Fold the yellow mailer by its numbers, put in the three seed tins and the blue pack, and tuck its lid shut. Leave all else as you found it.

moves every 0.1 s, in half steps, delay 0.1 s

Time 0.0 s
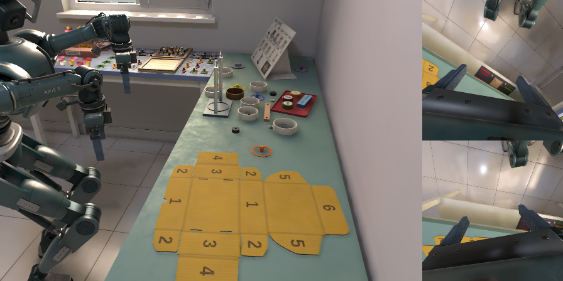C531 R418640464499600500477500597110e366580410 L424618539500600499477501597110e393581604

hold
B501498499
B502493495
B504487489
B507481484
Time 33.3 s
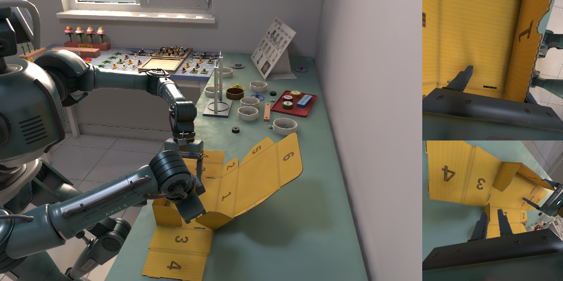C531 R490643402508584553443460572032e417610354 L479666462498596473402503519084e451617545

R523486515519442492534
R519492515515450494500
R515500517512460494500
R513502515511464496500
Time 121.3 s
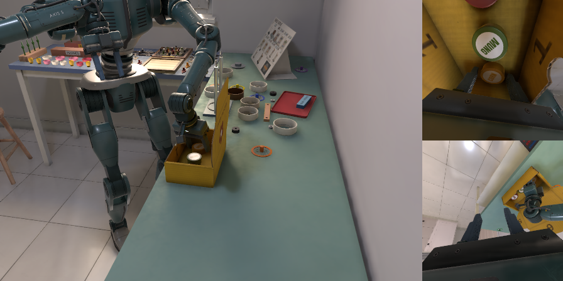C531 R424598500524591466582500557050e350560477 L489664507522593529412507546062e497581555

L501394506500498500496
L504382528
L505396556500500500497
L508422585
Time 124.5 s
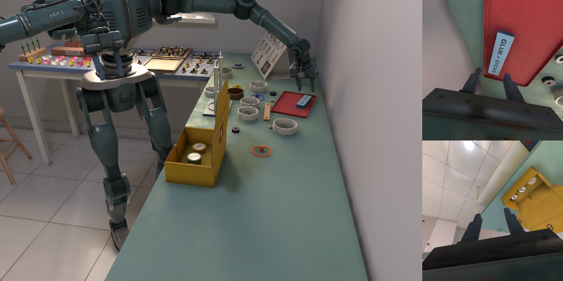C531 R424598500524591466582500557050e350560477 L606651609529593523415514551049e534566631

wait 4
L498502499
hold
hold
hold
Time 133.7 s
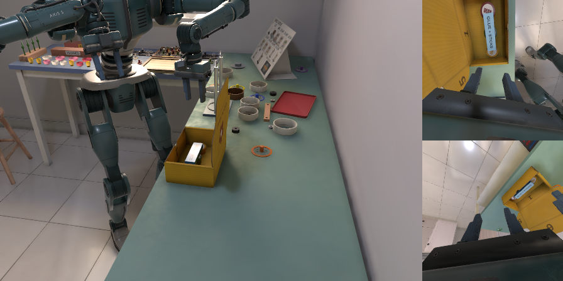C531 R424598500524591466582500557050e350560477 L488618514506600496416507553046e524555576

L554428561502536501500
L565430553502536501500
L560428556502536501500
L548430559502534501500
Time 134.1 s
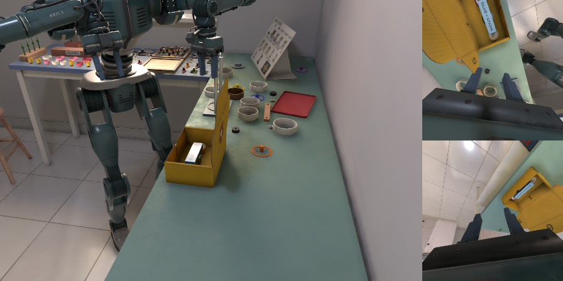C531 R424598500524591466582500557050e350560477 L500602528505600494433507574046e531548594

L526458538500520500500
L509488512501506498500
hold
hold
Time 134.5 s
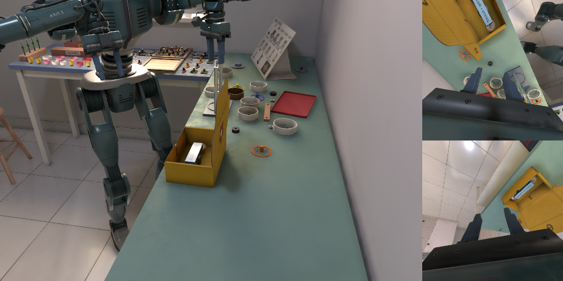C531 R424598500524591466582500557050e350560477 L504595535504600494443507582046e534545605

hold
hold
L500500500
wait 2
B501497504
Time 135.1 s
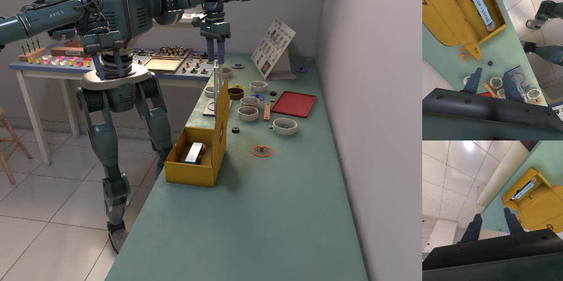C531 R424598500524591466582500557050e350560477 L504595535504600494443507582046e533545605

B502492510
B505486518
B507480525
B508475531
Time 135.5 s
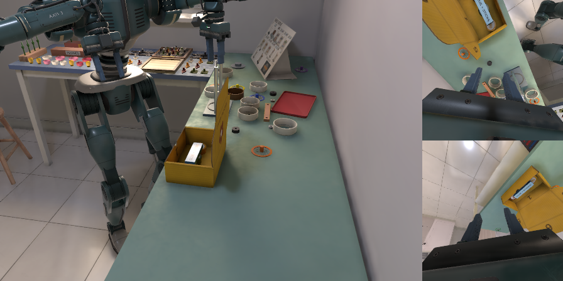C531 R425598496526591467579500561050e353560469 L504595535505600494439507579046e529545606

B509471536
B511468540
B512467542
B512466543
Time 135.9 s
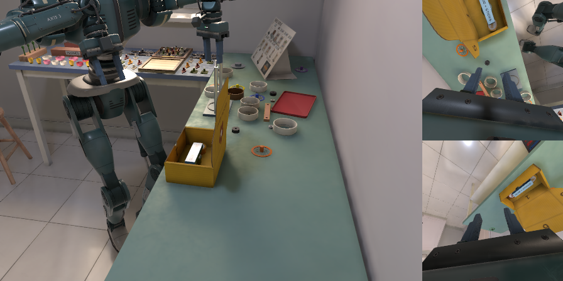C531 R428598489529591470573500569050e358560457 L502594536505600495431507572046e522545609

B512466543
B511468541
B510470538
B509473534
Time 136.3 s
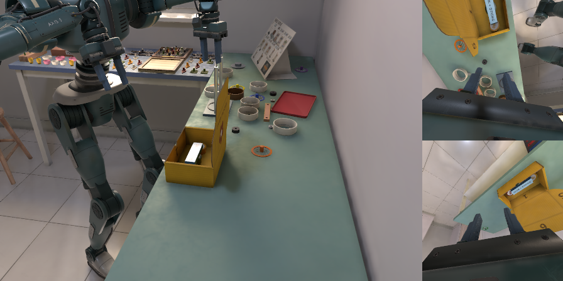C531 R433598479533591474562500578050e370560435 L500595536506600496422507562046e507545612

B507478528
B506483522
B504488515
B502494508
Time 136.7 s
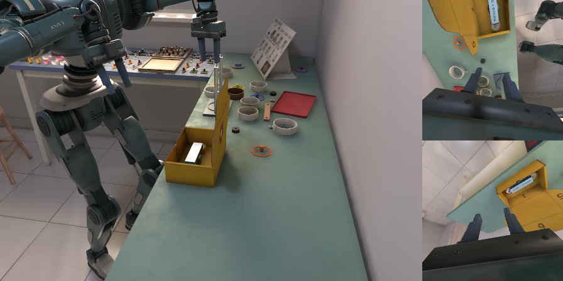C531 R436598475535591476557500582050e375560428 L499595536506600496418507556046e502545612

B500497504
B499494506
B499488513
B499482521
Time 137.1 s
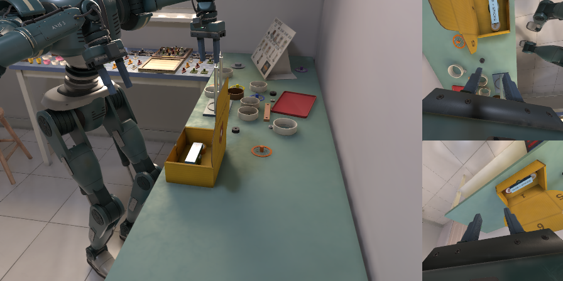C531 R437598474535591477554500584050e378560424 L498595537506600496416507554046e498545612

B499477528
B499473533
B499469537
B499467539
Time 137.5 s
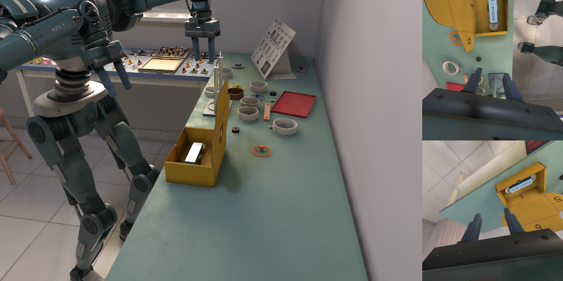C531 R438598471537591480547500588050e382560418 L493595538506600497412507547046e489545614

B499465541
B498465542
B498465542
B499467539
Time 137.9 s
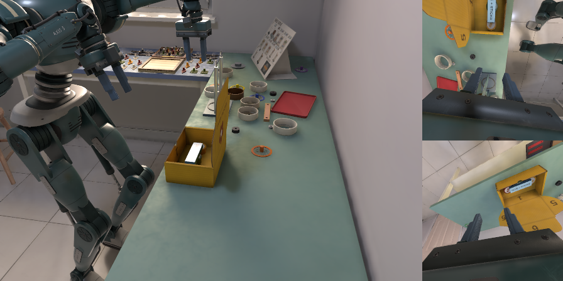C531 R440598465539591486534500594050e393560403 L485595540507600498406507534046e468545614

B499470536
B499474532
B499478527
B499483521
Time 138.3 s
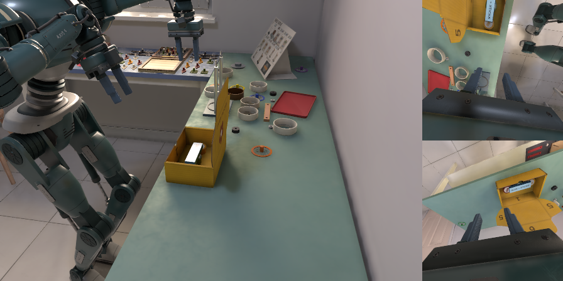C531 R442598461541591490524500597050e401560395 L479595540507600499403507524046e455545612

B499488514
B500494507
hold
hold
